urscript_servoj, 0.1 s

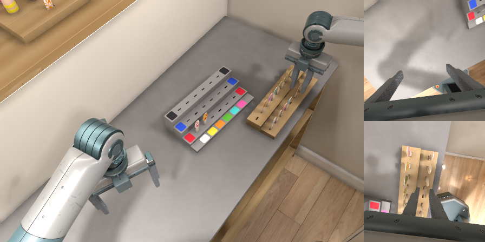R joints 48 47 -63 90 63 -85 -75, 600 -353 75, -1 0 -100, -92 -38 1, 28. L joints 46 56 -52 125 70 -102 59, 471 314 213, 0 0 -100, 0 -100 0, 128. Torso joints 845. Base. Camera 123 288 952, 53 -21 -82, -47 -88 -8
servoj([0.8438, 0.8176, -1.0995, 1.5648, 1.0965, -1.4787, -1.3072]) # right
rq_move(200) # right
servoj([0.7960, 0.9848, -0.9061, 2.1860, 1.2294, -1.7790, 1.0255]) # left
rq_move(0) # left
set_torso([0.845])
set_base([0.000, 0.000, 0.0000])

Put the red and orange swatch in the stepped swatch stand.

servoj([0.8445, 0.8167, -1.0997, 1.5630, 1.0976, -1.4799, -1.3081]) # right
rq_move(255) # right
set_base([0.000, 0.000, 0.0001])
